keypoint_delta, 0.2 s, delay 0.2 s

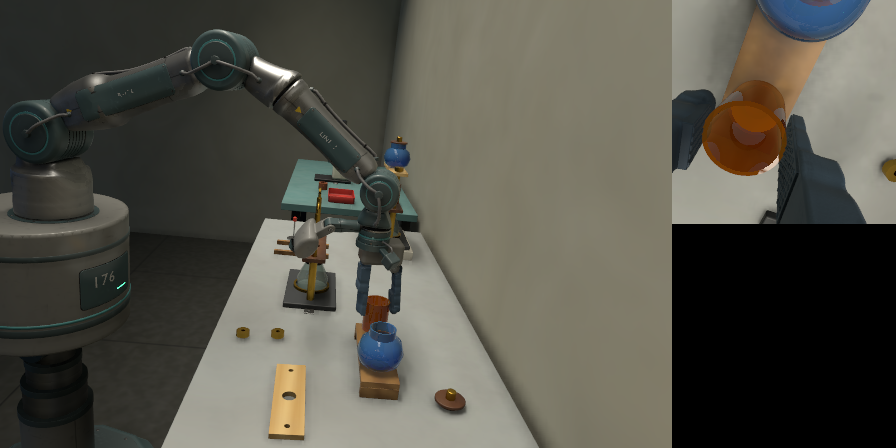R 105 456 946, -1 100 0, -99 -1 -15, 51. Base. Camera 557, 3 29 96, 100 -10 0

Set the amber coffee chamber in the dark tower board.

R493434560489500503512501497 B500500500
